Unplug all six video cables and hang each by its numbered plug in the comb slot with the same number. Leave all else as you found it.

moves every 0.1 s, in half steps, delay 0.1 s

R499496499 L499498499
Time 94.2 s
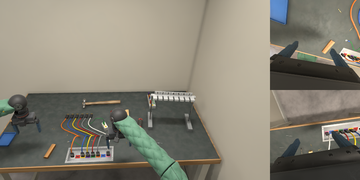C534 R488717432500600500401500484110e563687333 L354715453500600500599500517110e247676387

R499494499 L499494499
R497490497e497488508 L497490497e508498506
R499482496e498480507 L497482497e508492506
R499474496e497472508 L497476497e508484506
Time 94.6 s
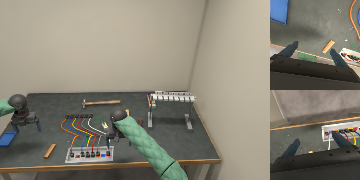C534 R488716432500600500401500484110e563686333 L353714453500600500599500517110e247675387

R499470499e497468508 L499470496e508478506
R499462499e497460508 L499462499e510472508
R499456499e497454508 L499456499e510466508
R497452497e497450508 L499452499e508460506
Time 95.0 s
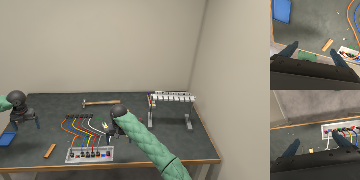C534 R488709432500600500401500484110e563680333 L353707453500600500599500517110e247669387

R497446497e495448510 L497446497e510458505
R497446497e495452510 L497448497e511462506
R500452497e497458508 L500456497e510468508
R500456497e497456508 L500456497e510466508
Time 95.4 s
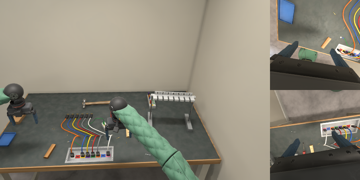C534 R488699432500600500401500484110e562671333 L353697453500600500599500517110e247659387

R499454499e497452508 L500456497e510464508
R497454497e497450508 L497454497e508464506
R497454497e497452508 L497454497e508464506
R497456497e497454508 L497456497e510466508
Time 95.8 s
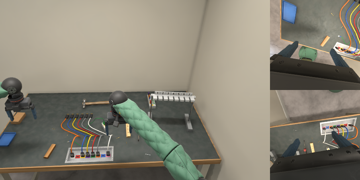C534 R488690432500600500401500484110e562662333 L354688453500600500599500517110e247651387

R499456499e497452508 L499456499e510464508
R499452499e497450508 L499454499e510460508
R499450496e497448508 L499450496e510460508
R499450496e497448508 L499450496e510462508
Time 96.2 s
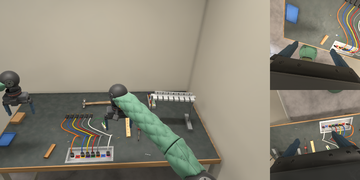C534 R488680432500600500401500484110e562653333 L354678453500600500599500517110e247641387

R497448497e495446510 L497448497e511458506
R497458497e495454510 L497458497e511466506
R499464499e497462508 L499466499e510474508
R499462499e497460511 L499464499e511472509
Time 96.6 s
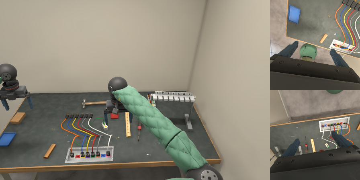C534 R488671432500600500401500484110e562643333 L353669453500600500599500517110e247632387

R497456497e495452510 L499456499e510464508
R499456496e497452508 L499456496e510464508
R499452496e497450508 L499454496e510464508
R497450497e495448510 L497452497e510462508
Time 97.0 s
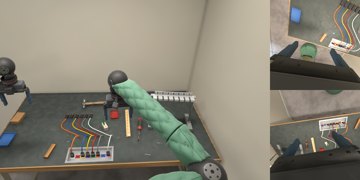C534 R488663432500600500401500484110e563635333 L354661453500600500599500516110e247624387

R497452497e495450510 L497454497e510462508
R497454497e495450510 L497454497e510462508
R497452497e495450510 L499454499e512462508
R497458497e495454510 L499458499e512468508
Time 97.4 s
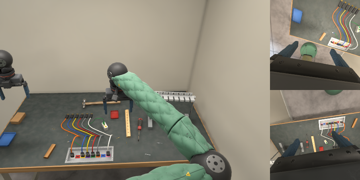C534 R488653432500600500401500484110e563626333 L353651453500600500599500517110e246614387

R499466496e495462510 L499466496e511476509
R500462497e497458511 L499462496e510472508
R499454499e497450511 L497454497e510464508
R497448497e497448511 L497450497e511460506
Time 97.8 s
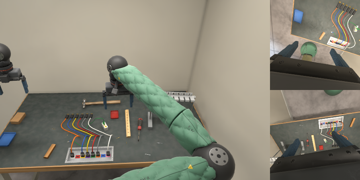C534 R488645432500600500401500484110e563618333 L354643453500600500599500516110e246607387

R496454496e495452510 L497454497e512464508
R497460497e495456510 L499462496e512470508
R497466497e497462511 L499468496e511476509
R499462499e497456511 L499462499e511470509
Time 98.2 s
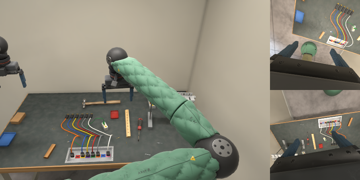C534 R488637432500600500401500484110e563609333 L354635453500600500599500517110e246598387

R499454496e495450510 L499454499e511462509
R499450496e495446510 L497452497e512460508
R497456494e495452510 L497456494e512466508
R497462497e497458511 L497462494e511472509
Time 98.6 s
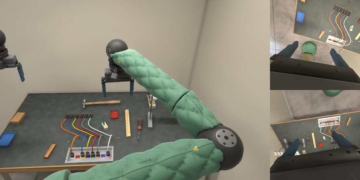C534 R488628432500600500401500484110e563600333 L354626453500600500599500517110e246589387

R497468497e497456511 L497468497e511472509
R497476497e495462510 L499478499e511478509
R497484497e495476510 L499486499e511490509
L497490497
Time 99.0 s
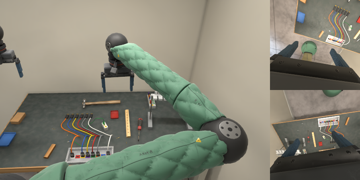C534 R488623432500600500401500484110e563593333 L354621453500600500599500517110e246582387

hold
hold
hold
hold
R499494496500500500460
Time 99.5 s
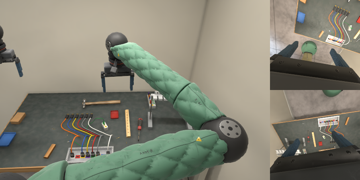C534 R488622432500600500401500484110e563592333 L354620453500600500599500517110e246581387

R499494496500500500460
R497496497500500500460
R497496497500500500460
R497496497500500500460
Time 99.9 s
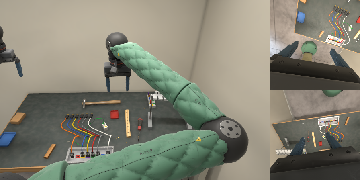C534 R488622432500600500401500484070e563592333 L354620453500600500599500517110e246581387

R497496497501500499460
R497496497501500499477
R499494496500500500500
hold
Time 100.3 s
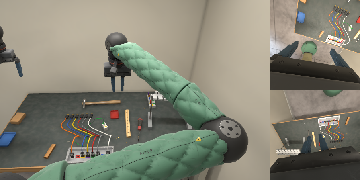C534 R488622432500600500401500484026e563592333 L354620453500600500599500517110e246581387

R497496497
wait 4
R497494494
R496492493
hold
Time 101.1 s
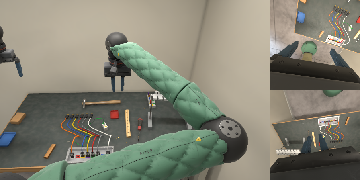C534 R488622432500600500401500484026e563592333 L354620453500600500599500517110e246581387

hold
hold
R497510494497508503500
R496526490492516510500
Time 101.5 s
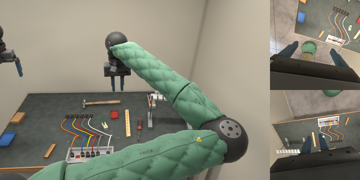C534 R488622432500600500401500484026e563592333 L353620453500600500599500517110e246581387

R496550487488526516500
R495570486482538522500
R494592484477550529500
R492606483473558533500
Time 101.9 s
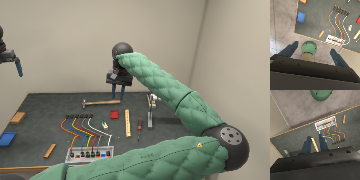C534 R487635429486598490401487508026e564597330 L354620453500600500599500517110e246581387

R491614481473562536500
R491610484473562536500
R491612484471564537500
R492610485473562536500
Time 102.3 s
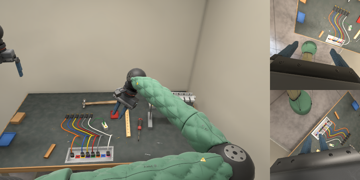C534 R485660426455588484422470554026e566606322 L354620453500600500599500517110e246581387

R494614487473562536500e503528473
R493608490473562536500e501526477
R496608493473562536500e501518486
R499610493473564536500e500506494
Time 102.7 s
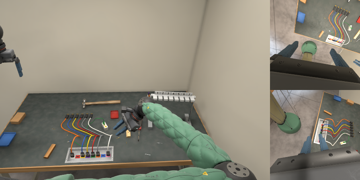C534 R484684424429570494463470588026e568613313 L353620453500600500599500517110e246582387

R499606493473560533500e498500507
R497596494476554530500
R499584496479550527500
R502578496480546526500
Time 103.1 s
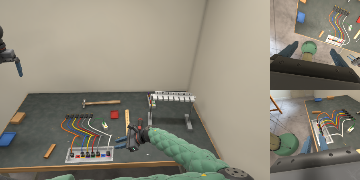C534 R484707424416551515509486599026e568616310 L354620453500600500599500517110e246581387

R502564496483538520500
R502546496490528512500
R500524497494516505500
hold
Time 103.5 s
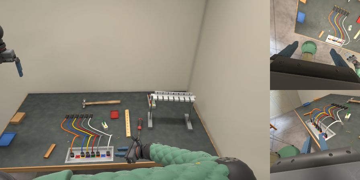C534 R485720423415543532535499594026e567613316 L354620453500600500599500517110e246581387

hold
R499494496
hold
R498500504500498500500
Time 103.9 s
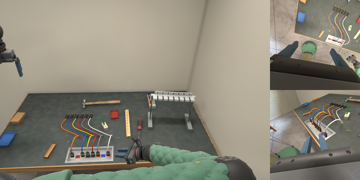C534 R485720423416543532536500593026e567612317 L354620453500600500599500517110e246581387

R498508515500496500500e486488562
R496520534499488496500e477492594 Le515506511
R496536552499476490500e463502623
R491554568498464486500e449518649
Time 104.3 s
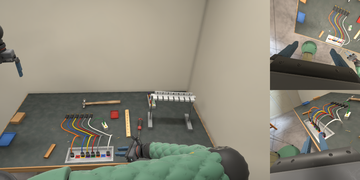C534 R485723428415544528531499595026e566611325 L354620453500600500599500517110e246582387

R485568581497454481500e431536671
R470574571497454481500e428554650
R454566542499464484500e435556616
R450554513501476489500
